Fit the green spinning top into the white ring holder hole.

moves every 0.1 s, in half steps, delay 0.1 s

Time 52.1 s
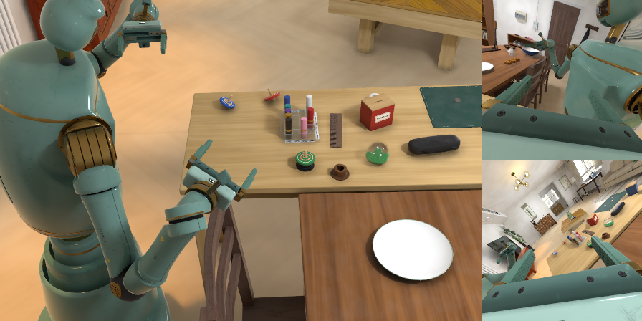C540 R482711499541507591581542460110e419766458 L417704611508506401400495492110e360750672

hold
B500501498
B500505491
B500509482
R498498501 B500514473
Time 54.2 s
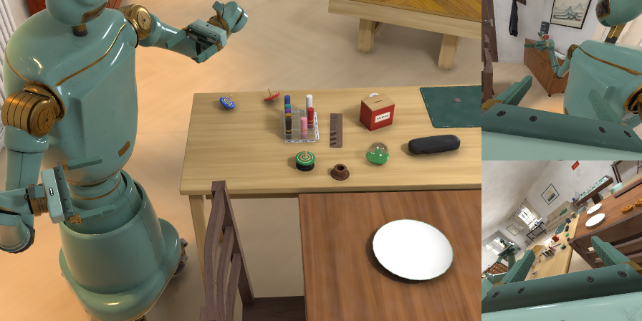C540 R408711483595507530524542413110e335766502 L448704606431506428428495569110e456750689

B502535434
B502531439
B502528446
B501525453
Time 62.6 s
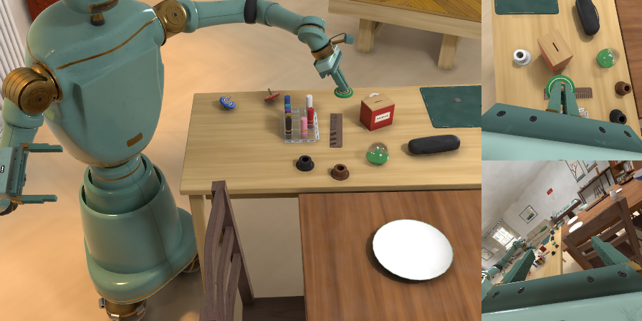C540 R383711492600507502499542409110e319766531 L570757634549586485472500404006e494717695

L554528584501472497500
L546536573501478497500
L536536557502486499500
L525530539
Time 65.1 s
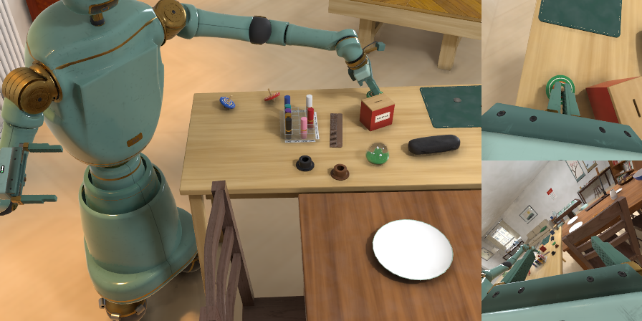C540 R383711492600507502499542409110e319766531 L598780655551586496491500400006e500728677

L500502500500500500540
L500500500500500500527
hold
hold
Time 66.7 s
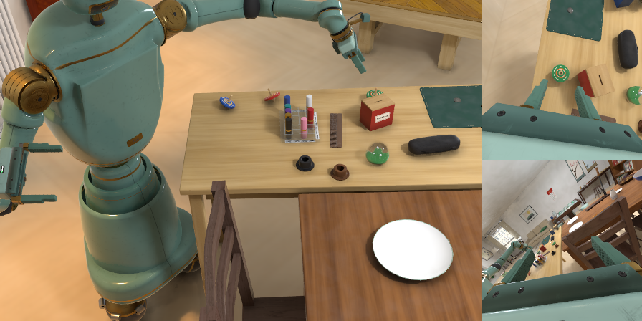C540 R383711492600507502499542409110e319766531 L584754656551586496491500400054e495714696

hold
hold
hold
hold
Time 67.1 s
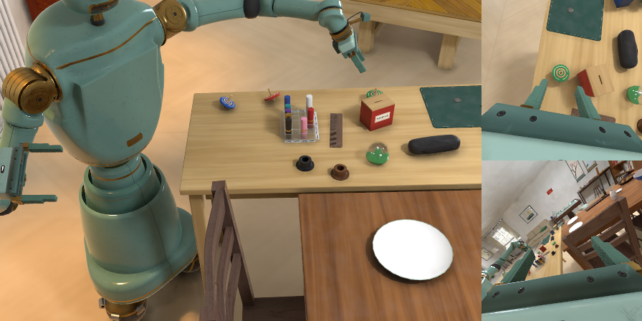C540 R383711492600507502499542409110e319766531 L584754656551586496491500400054e495714696

hold
hold
hold
hold
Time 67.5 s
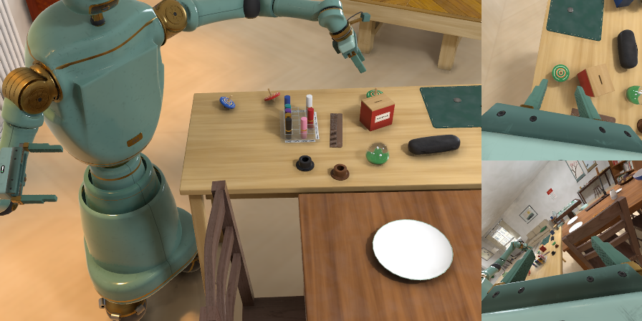C540 R383711492600507502499542409110e319766531 L584754656551586496491500400054e495714696

done
